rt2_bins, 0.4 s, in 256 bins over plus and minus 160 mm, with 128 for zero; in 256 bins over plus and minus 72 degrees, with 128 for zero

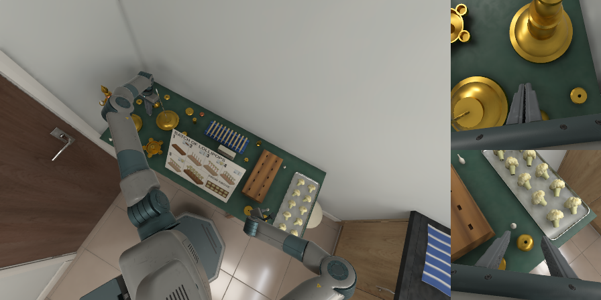R 510 -24 73, 49 -10 -87, -20 -98 0, 68. L 212 879 32, -23 -12 -97, -48 88 0, 2. Base. Camera 214 106 1227, 24 25 -94, 87 -49 9

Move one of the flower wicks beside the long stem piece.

0 128 128 128 128 128 128 120 129 128 150 128 128 128 255 128 128 128
